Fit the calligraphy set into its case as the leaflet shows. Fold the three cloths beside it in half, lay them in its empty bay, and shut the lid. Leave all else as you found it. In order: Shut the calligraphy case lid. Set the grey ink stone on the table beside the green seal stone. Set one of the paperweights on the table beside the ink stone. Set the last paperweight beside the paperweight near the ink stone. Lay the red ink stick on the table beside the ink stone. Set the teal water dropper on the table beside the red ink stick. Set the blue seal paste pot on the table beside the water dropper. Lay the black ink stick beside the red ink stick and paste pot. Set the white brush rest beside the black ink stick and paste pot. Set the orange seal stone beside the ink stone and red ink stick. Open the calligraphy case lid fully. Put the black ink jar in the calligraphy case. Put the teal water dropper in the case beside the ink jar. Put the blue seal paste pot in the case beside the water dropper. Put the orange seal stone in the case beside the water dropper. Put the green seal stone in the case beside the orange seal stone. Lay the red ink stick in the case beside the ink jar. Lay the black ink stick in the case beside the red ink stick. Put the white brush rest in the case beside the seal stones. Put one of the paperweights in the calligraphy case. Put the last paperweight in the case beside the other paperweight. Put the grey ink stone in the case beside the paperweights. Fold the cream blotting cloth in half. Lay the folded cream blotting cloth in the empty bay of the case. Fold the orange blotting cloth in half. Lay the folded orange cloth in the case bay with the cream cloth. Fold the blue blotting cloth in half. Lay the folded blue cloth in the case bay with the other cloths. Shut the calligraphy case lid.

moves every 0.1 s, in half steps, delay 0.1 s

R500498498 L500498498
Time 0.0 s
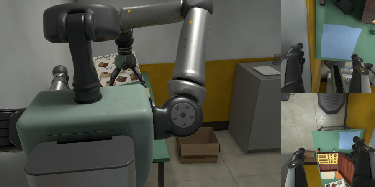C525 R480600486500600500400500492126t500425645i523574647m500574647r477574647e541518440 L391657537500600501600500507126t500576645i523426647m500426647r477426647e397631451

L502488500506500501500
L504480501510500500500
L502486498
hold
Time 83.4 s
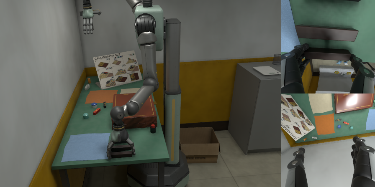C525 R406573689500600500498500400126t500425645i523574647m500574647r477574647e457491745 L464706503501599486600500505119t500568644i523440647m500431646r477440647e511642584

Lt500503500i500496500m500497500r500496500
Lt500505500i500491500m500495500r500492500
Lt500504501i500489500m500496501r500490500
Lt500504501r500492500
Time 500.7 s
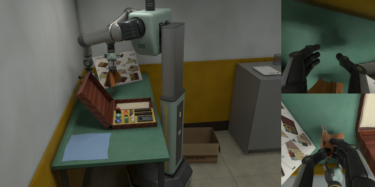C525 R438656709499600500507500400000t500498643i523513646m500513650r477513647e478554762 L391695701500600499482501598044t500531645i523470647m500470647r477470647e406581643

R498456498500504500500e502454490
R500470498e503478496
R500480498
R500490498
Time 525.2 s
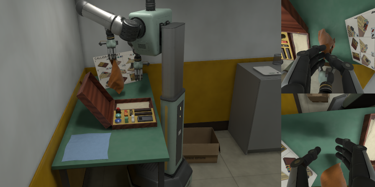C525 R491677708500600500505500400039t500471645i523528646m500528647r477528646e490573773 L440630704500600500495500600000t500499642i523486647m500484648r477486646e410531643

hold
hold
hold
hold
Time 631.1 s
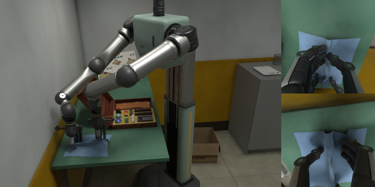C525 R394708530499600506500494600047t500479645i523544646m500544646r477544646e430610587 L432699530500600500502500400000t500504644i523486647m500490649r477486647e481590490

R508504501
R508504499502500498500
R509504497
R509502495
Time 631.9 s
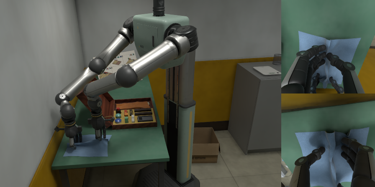C525 R394708528500600507500493600042t500484643i523544646m500544646r477544646e432608583 L432699530500600500502500400000t500504644i523486647m500490649r477486647e481590490

R508500487
R508500489
R508498487
R506498487
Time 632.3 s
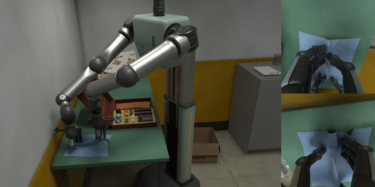C525 R395709526500600508500492600040t500486643i523544646m500544646r477544646e433606581 L432699530500600500502500400000t500504644i523486647m500490649r477486647e481590490

R506498489
R506498491e505502497
R505498493e504508503
hold
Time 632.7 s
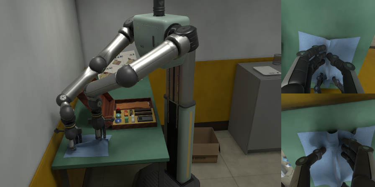C525 R395709524500600508500492600040t500486643i523544646m500544646r477544646e434606579 L432699530500600500502500400000t500504644i523486647m500490649r477486647e481590490

R503500496
hold
hold
hold
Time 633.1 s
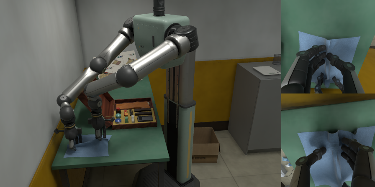C525 R395709524500600508499492600040t500486643i523544646m500544646r477544646e434606579 L432699530500600500502500400000t500504644i523486647m500490649r477486647e481590490

hold
Rt500486502
Rt500482503
R504498499t500482503
Rt500481503
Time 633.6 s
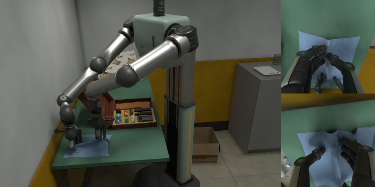C525 R395709524500600508500492600044t500483642i523544646m500544646r477544646e434606579 L432699530500600500502500400000t500504644i523486647m500490649r477486647e481590490

Rt500481503
Rt500480503
Rt500480502
hold
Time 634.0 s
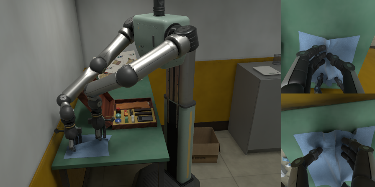C525 R395708524500600507500493600052t500474643i523544646m500544646r477544646e434606579 L432699530500600500502500400000t500504644i523486647m500490649r477486647e481590490

hold
hold
hold
hold
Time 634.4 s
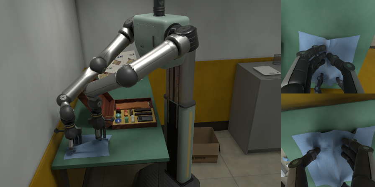C525 R395708524500600507500493600056t500470643i523544646m500544646r477544646e434606579 L432699530500600500502500400000t500504644i523486647m500490649r477486647e481590490

hold
hold
R505496497498500502500
R504490499
R503486505
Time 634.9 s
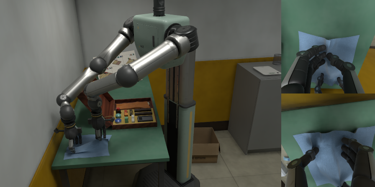C525 R395708524500600506499494600063t500463644i523544646m500544646r477544646e433607580 L432699530500600500502500400000t500504644i523486647m500490649r477486647e481590490

R503482507498500500500
hold
hold
hold
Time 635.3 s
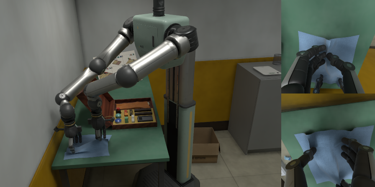C525 R395706524500600505499495600068t500458645i523544646m500544646r477544646e432609583 L432699530500600500502500400000t500504644i523486647m500490649r477486647e481590490

hold
R503494505t500502500i500498500m500498500r500498500
R503490509498500502500t500506500i500495500m500495500r500495500
R502492514t500509500i500491500m500491500r500491500
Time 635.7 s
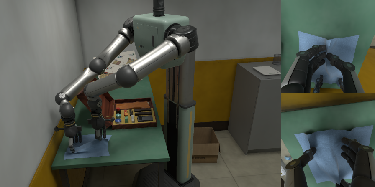C525 R395705525500600505500495600065t500460645i523542646m500542646r477542646e431610585 L432699529500600500502500400000t500504644i523486647m500490649r477486647e481590490

R503494517498500500500t500511500i500489500m500489500r500489500
R504496515498500500500t500512500i500488500m500488500r500488500
R502498512496500499500t500512500i500488500m500488500r500488500
R504498513t500505500i500489500m500489500r500489500
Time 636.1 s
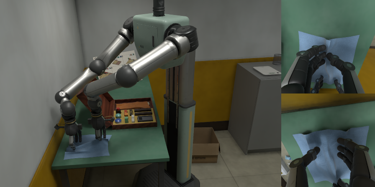C525 R395705527500600503499497600043t500470645i523531647m500531647r477531647e431612589 L432699530500600500502500400000t500504644i523486647m500490649r477486647e481590490

R504500513498500500500t500505500i500495500m500495500r500495500
R502500511t500501500i500499500m500499500r500499500
R502502511t500505499i500499500m500499500r500499500
R503502507t500501500
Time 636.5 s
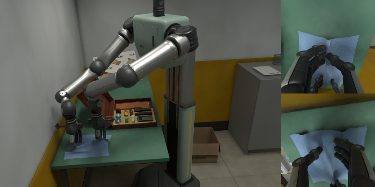C525 R395706529500600502499498600030t500476645i523524647m500524647r477524647e430614593 L432699530500600500502500400000t500504644i523486647m500490649r477486647e481590490

R503504505t500502500
R503506505t500506498i500496499m500496499r500496499
R504506503t500500501i500499500m500499500r500499500
R502506500t500503500i500498500m500498500r500498500
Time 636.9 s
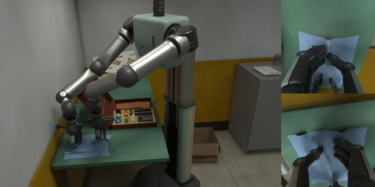C525 R395707530500600502499498600024t500479644i523521646m500521646r477521646e430615593 L432699530500600500502500400000t500504644i523486647m500490649r477486647e481590490

R502504500t500497501i500500501m500500501r500500501
R504502503
R504502503
hold
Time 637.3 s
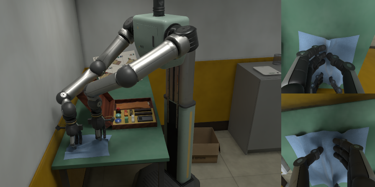C525 R395708530500600502499498600026t500478645i523521647m500521647r477521647e430615593 L432699530500600500502500400000t500504644i523486647m500490649r477486647e481590490

hold
Ri500501500
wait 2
R504496501498500500500m500500499
R504492501i500501500
R502490500
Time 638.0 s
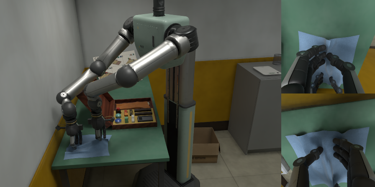C525 R395708530500600501499499600026t500477645i523521647m500521646r477521647e430615593 L432699530500600500502500400000t500504644i523486647m500490649r477486647e481590490

R502488498
R503490494498500500500m500500501
R504492490
R504498490498500502500
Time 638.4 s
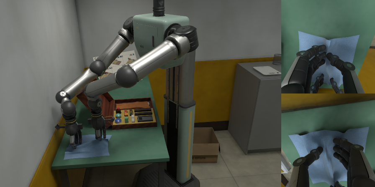C525 R395706529500600500499500600027t500477645i523522647m500521647r477521647e430614593 L432699530500600500502500400000t500504644i523486647m500490649r477486647e481590490

R503502492
R504504499
R504504501
R504506503
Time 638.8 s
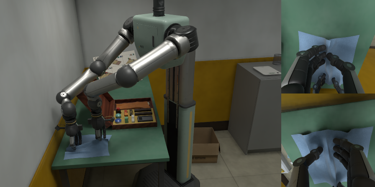C525 R395708527500600499499501600026t500477645i523522647m500521647r477521647e431614592 L432699530500600500502500400000t500504644i523486647m500490649r477486647e481590490

R502504502
R502502502
hold
Rm500501500
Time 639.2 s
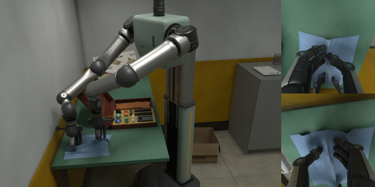C525 R395708527500600500499500600026t500477645i523522647m500521647r477521647e431614591 L432699530500600500502500400000t500504644i523486647m500490649r477486647e481590490

Rr500501499
hold
Rm500501500
Rt500501500i500498500m500499500r500499500
Rt500505500i500495500m500495500r500495501
Rt500508500i500491500m500491500r500492500
Rt500505500i500493500m500495500r500494500
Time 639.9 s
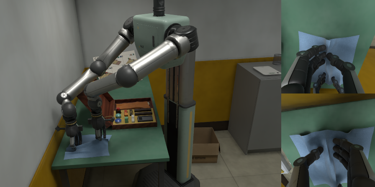C525 R395708528499600500499500600021t500480645i523520647m500519647r477519647e431614591 L432699530500600500502500400000t500504644i523486647m500490649r477486647e481590490

Rt500505500m500494500r500495500
Rt500505500i500494500m500499500r500496500
R502502498498500500500t500507497i500495498m500495498r500497499
Rt500514494i500491497m500489497r500493497
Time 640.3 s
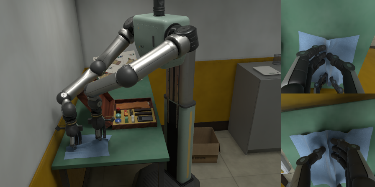C525 R395708528500600500499500600015t500485645i523514647m500518647r477513647e431614591 L432699530500600500502500400000t500504644i523486647m500490649r477486647e481590490

Rt500516492i500491496m500486496r500491496
Rt500511495i500494498m500489497r500493498
R504498501t500506498r500497499
Rt500503500i500500501m500494499r500500501
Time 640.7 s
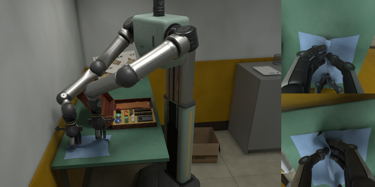C525 R395709527500600499499501600000t500495641i523506644m500512646r477506644e431614592 L432699530500600500502500400000t500504644i523486647m500490649r477486647e481590490

Rt500501500i500501501m500495499r500501501
Rt500499501i500502501m500496499r500502501
R504498503t500498501i500502501m500497499
R504496503502500500500t500497502m500497500r500502501
R504494501t500496502i500502501m500498500r500502501
Ri500502501m500499500
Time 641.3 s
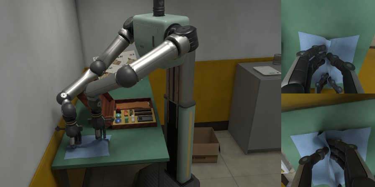C525 R395708527500600500499500600000t500493642i523508645m500511646r477508645e431614591 L432699530500600500502500400000t500504644i523486647m500490649r477486647e481590490

Rr500501501
Rt500498501r500501501
Rt500500501
Rt500506498i500497499m500496499r500496499
Rt500514493i500493497m500492497r500492497
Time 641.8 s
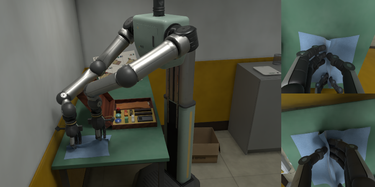C525 R395708527500600500499500600002t500490644i523510646m500510646r477510646e431614591 L432699530500600500502500400000t500504644i523486647m500490649r477486647e481590490

Rt500518491i500490496m500490496r500490496
Rm500489496
Rr500495498
hold
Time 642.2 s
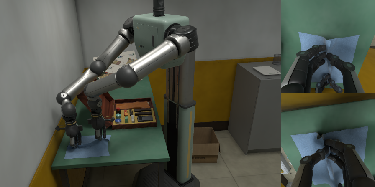C525 R395708527500600500499500600000t500495643i523501642m500511647r477502644e431614591 L432699530500600500502500400000t500504644i523486647m500490649r477486647e481590490

Rt500515492i500498500m500487495
Rm500486495r500496499
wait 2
Ri500510504r500508502
Ri500509503
Ri500509503r500508502
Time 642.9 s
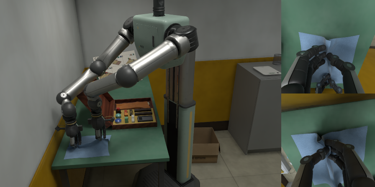C525 R395708527500600500499500600000t500495643i523503644m500512647r477505645e431614591 L432699530500600500502500400000t500504644i523486647m500490649r477486647e481590490

Ri500508502r500508502
Ri500508502r500506501
Ri500506501
hold
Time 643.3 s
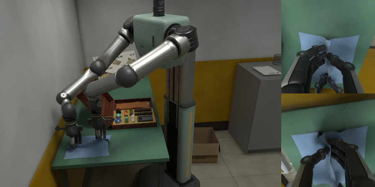C525 R395708527500600500499500600000t500496643i523512647m500512647r477513647e431614591 L432699530500600500502500400000t500504644i523486647m500490649r477486647e481590490

hold
hold
R503496505
R503492505
R504488503
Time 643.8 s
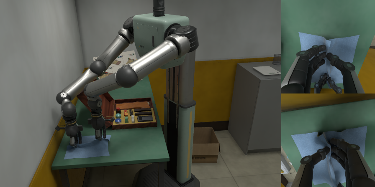C525 R395708527500600500499500600000t500496643i523515647m500512647r477515647e431614591 L432699530500600500502500400000t500504644i523486647m500490649r477486647e481590490

R502486502t500514492
R502480502
R504474503498502498500
R504472503
